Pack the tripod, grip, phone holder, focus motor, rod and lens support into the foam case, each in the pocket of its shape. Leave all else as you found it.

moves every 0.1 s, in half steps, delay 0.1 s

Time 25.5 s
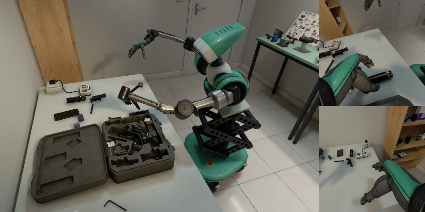C535 R458657637487579440402500522096t515488623i521606624m504606625r487607622l472604602e566649685 L468692526540590516538500408058t515490624i524416625m506416625r490459566l479461559e535667480

L503520515499506502500
hold
hold
hold
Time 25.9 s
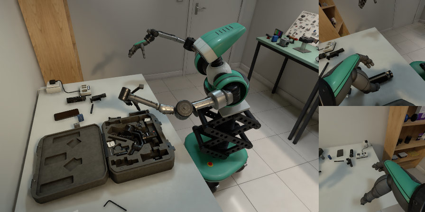C535 R458657637487579440402500522096t515488623i521606624m504606625r487607622l472604602e566649685 L468696529540591514535500406058t515490624i524416625m506416625r490459566l479461559e535669482

hold
L500500500
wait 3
L503506500
L506516502
L509530504500502500500
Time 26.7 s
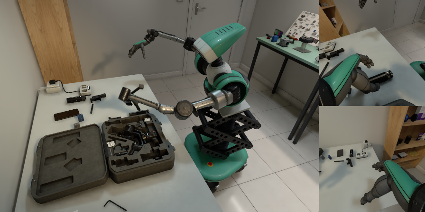C535 R458657637487579440402500522096t515488623i521606624m504606625r487607622l472604602e566649685 L469697529540591514535500406058t515490624i524416625m506416625r490459566l479461559e535669482

L512540504
L512546504
L512544504t500496500i500503500m500503500
L511536506t500494500i500505500m500505500
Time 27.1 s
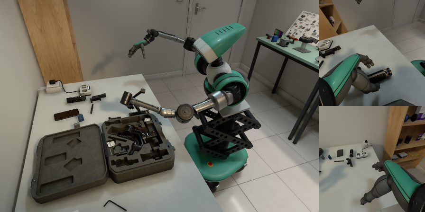C535 R458657637487579440402500522096t515488623i521606624m504606625r487607622l472604602e566649685 L471705530540591514534500406058t515490624i524416625m506416625r490459566l479461559e537675481

L509526504i500505500
L506516502t500499500i500501500m500500501
L504510501t501491499i499504499m500504499r500500499l500500499
Lt501480497i499510499m500509498r500500497l500500497
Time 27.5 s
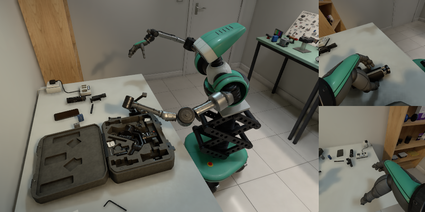C535 R458657637487579440402500522096t515488623i521606624m504606625r487607622l472604602e566649685 L473711531540591514534500406049t515485624i524421625m506420625r490459566l479461559e539679480

Lt502469492i499516498m500516496
Lt502477494i499512498m500511497r500500497
L500502500501500498500t502477493i499509498m500508498r500500497l501499498
Lt502474491i499510498m499507498l501499498
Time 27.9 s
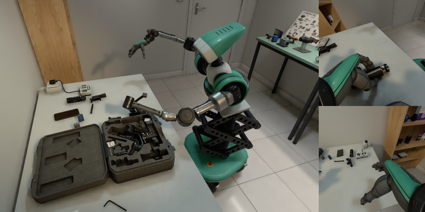C535 R458657637487579440402500522096t515488623i521606624m504606625r487607622l472604602e566649685 L473711531539591514534500406029t516475623i523430624m506431623r490459563l479461557e539679479

L500494500t502470490i499513497m499510498r500500497l501499498
L502482501t502469489i499516496m499513497l500500498
L502460501t502474491i499516496m500513496r500499497l500500498
L500440500t502481494i499513497m500510497l500500498
